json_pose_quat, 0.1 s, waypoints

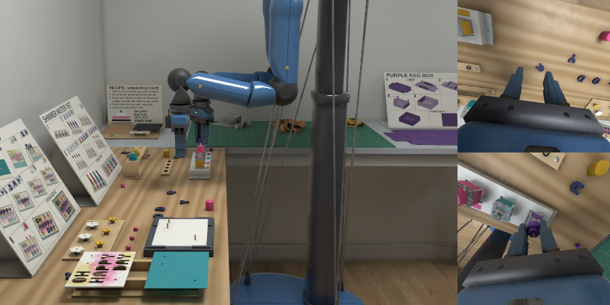R 334 -111 84, 0 0 -100, 60 -80 0, 26. L 384 258 126, 0 0 -100, 1 100 0, 40. Base. Camera 250 1959 536, -1 -97 -23, -100 1 1
{"right": {"position": [0.334, -0.111, 0.084], "rotation": [0.001, -0.949, -0.316, -0.001], "gripper": 0.026}, "left": {"position": [0.384, 0.258, 0.126], "rotation": [0.000, -0.003, -1.000, 0.000], "gripper": 0.040}, "base": [0.000, 0.000, 0.000]}

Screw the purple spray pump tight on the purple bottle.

{"right": {"position": [0.333, -0.111, 0.084], "rotation": [0.001, -0.950, -0.312, 0.000], "gripper": 0.040}, "left": {"position": [0.383, 0.257, 0.126], "rotation": [-0.001, 0.001, -1.000, -0.001]}, "base": [0.000, -0.001, 0.000]}
